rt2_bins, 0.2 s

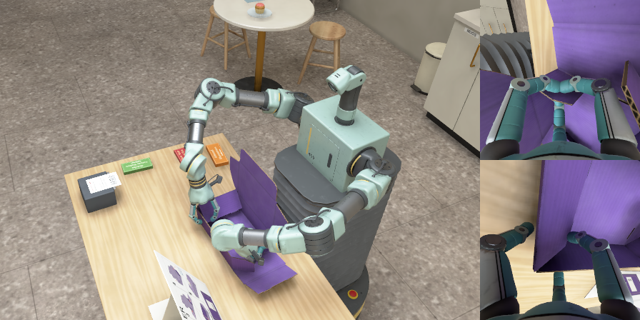R 524 -85 845, -9 22 -97, 30 94 18, 53, tips 0 -54 147, 18 11 149, -26 11 146. L 421 129 844, -68 -3 -73, 62 51 -60, 0, tips 0 6 131, 5 -2 131, -10 -7 132. Base. Camera 1046 906 2127, -41 -62 -67, -85 52 4

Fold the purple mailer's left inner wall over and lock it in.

0 128 128 127 124 128 129 193 128 132 128 128 128 128 128 128 127 128 128 128 128 128 128 229 128 128 128 128 128 128 128 128 128 128 128 128
